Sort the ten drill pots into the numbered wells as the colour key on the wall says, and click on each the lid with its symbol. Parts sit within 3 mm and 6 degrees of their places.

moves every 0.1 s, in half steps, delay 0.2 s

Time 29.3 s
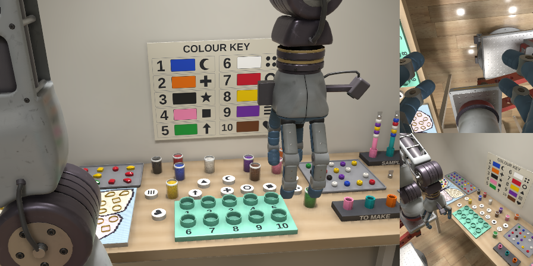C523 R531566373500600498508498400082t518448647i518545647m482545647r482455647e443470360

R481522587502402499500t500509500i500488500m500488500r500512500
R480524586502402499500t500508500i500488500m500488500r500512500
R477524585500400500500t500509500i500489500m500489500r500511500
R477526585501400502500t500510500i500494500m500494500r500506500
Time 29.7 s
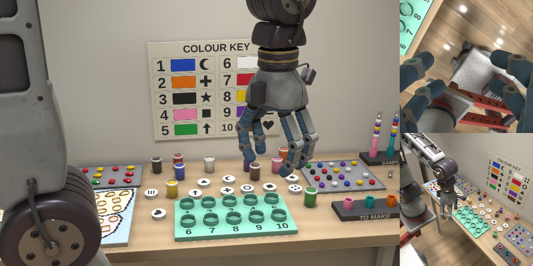C523 R528570391501600498572498430057t518459647i518532647m482532647r482468647e446470360

R474528585501400502500t500511500i500496500m500496500r500504500
R473528583500402500500t500511500
R470530583500402500500t500506498i500490497m500490497r500510497
R469530581500402500500t500519493i500470487m500470487r500530487
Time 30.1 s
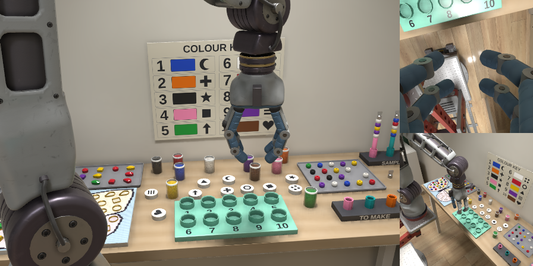C523 R523576409501600499600499495036t518470647i518523647m482523647r482477647e451470364

R468532579500400500500t500503500i500501500m500501500r500499500
R465532579500400500500
R465534579501400502500i500517506
R464534577500400503500t500497501m500507502r500493502
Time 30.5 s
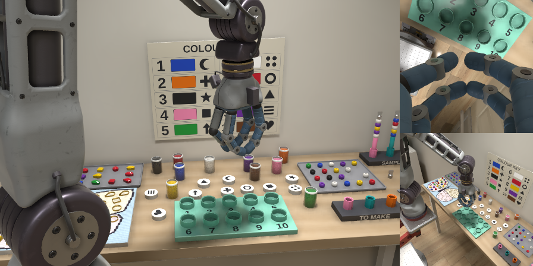C523 R516582426502600499579499561002t518486643i518504641m482507642r482493642e456471370

R463534576500400500500
R459534573500402500500
R456536573500402500500
R456536573500400500500
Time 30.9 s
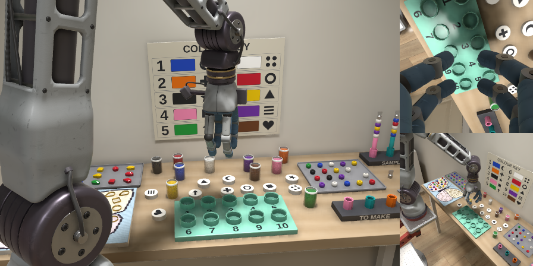C523 R509589442501600500519500598025t518479647i518521647m482521647r482479647e460473380

R455536571500400500500
R454538570498400501500
R452538571500400500500
R451538569500400500500
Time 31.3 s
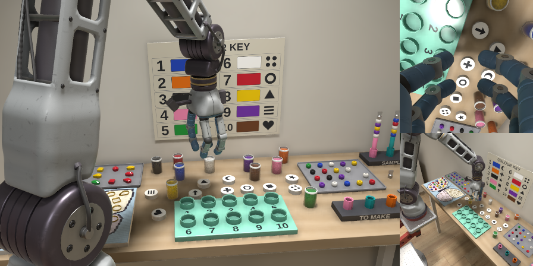C523 R500597457501600500450500587026t518479647i518521647m482521647r482479647e463476391

R450536565500404500500
R453534561500414500500
R457530553500426500500
R467524540500450500500
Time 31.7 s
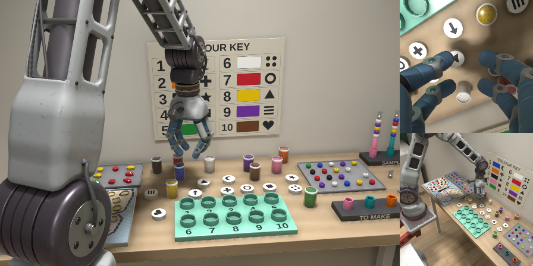C523 R490605471501600500406501533026t518479647i518521647m482521647r482479647e463481404

R477516526501474502500
R488506514501490502500
hold
R500500500
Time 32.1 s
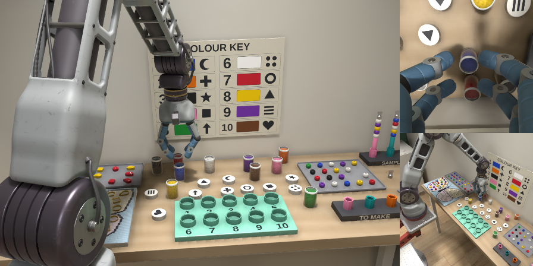C523 R483610480500600500400500495026t518479647i518521647m482521647r482479647e461484412

hold
R500502500
R500514507
R502524513
R501520512
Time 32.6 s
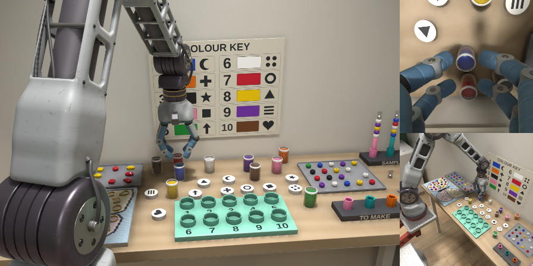C523 R482610481500600500400500494026t518479647i518521647m482521647r482479647e461485412

R501508504
hold
hold
R500528500t500503500i500496500m500496500r500504500
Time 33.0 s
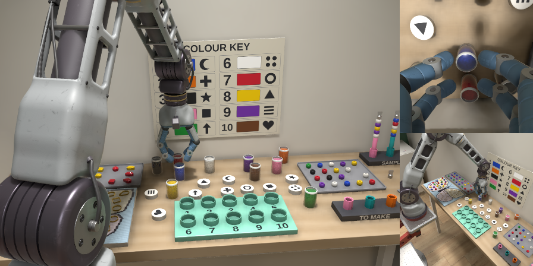C523 R482614483500600500400500494026t518479647i518521647m482521647r482479647e462487415

R501552502t500505500i500495500m500495500r500505500
R501556502t500505500i500495500m500495500r500505500
R500536500t500505500i500495500m500495500r500505500
R499518498t500505500i500495500m500495500r500505500
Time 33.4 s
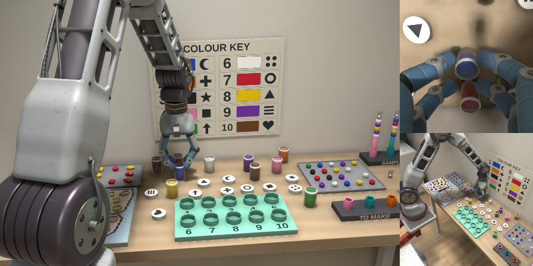C523 R482620483500600500400500494019t518483647i518518647m482517647r482483647e463489418

Rt500501499i500498499m500498499r500502499
R500500500t500504499i500494498m500494498r500506498
Rt500501500i500499500m500498500r500502500
Rt500501500i500498500m500498500r500502500
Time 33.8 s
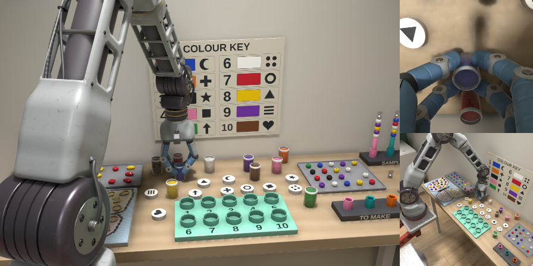C523 R482624483500600500400500494010t518487646i518513646m482513646r482487646e464491421

Rt500501499i500497499m500497499r500503499
R500496500t500503499i500495498m500495498r500505498
R499480496
R501458487i500496499
R506442467m500497499
